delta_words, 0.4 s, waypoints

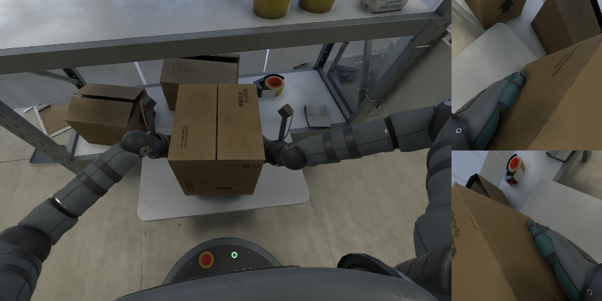R 30 536 345, -89 37 28, 46 70 54, 29, tips 55 104 74, 26 144 97, 4 154 102, -18 145 97, -40 123 85. L -74 537 345, 88 42 23, 47 -77 -43, 29, tips 56 -104 74, 27 -144 96, 4 -153 102, -18 -145 97, -40 -124 85. Camera 959, 0 86 51, 100 0 0

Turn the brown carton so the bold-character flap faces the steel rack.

R left 15 up 14 near 5 ccw 18 open 1t501499501i501499500m501498503r500499502l500500500 L right 12 up 13 near 28 ccw 16 open 1t501501501i500502501m501500499r500501501l500500500
